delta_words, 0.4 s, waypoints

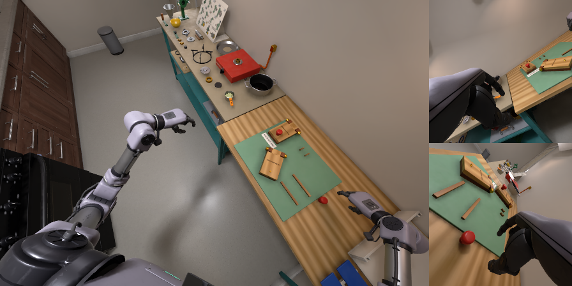R 635 742 51, 26 95 17, -35 -7 93, 36, tips 15 12 125, 24 81 126, 5 44 74, -11 40 66, -27 38 59. L -125 573 357, 29 94 18, -79 34 -51, 24, tips 15 -20 125, 23 -73 125, 5 -44 74, -11 -40 66, -27 -38 59. Base. Camera 1720, 0 90 43, 100 0 0

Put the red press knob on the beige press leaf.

R right 1 up 1 tipaway 0t500501500i500500500m500500500r500500500l500500499 L right 1 tipaway 0 open 1t500500499i500500500m500500499r500500500l500499500 B466545506
